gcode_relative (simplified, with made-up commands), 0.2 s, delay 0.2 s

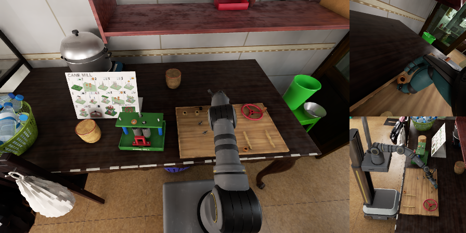R 681 -192 797, 32 12 -94, 36 -93 0, 37, tips 12 14 104, 18 64 105, 4 64 105. Base. Camera 15 153 1545, 61 -4 -79, -7 -100 0

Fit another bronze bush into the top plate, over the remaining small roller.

G91 G1 X1.5 Y-2.4 Z-11.0 A0.0 B0.0 C0.0 S37.3
